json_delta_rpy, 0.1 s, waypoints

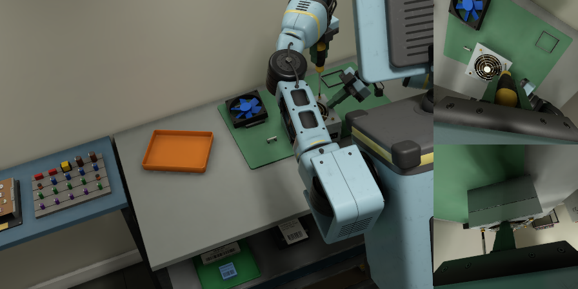R 553 21 113, 3 80 -60, -100 3 0, 0. L 612 40 270, 0 -1 -100, 27 -96 1, 31. Base. Camera -572 575 1235, 69 -10 -71, -26 -96 -13

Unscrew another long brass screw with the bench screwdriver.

{"right": {"position": {"x": -0.4, "y": -0.2, "z": -7.4}, "rotation": {"roll": -0.9, "pitch": 0.4, "yaw": 0.0}}, "left": {"position": {"x": 1.7, "y": -2.3, "z": 0.0}, "rotation": {"roll": 0.0, "pitch": 0.0, "yaw": -29.5}, "grip": 0.00}, "base": {"forward": 0.2, "left": -0.3, "turn_left": 0.0}}
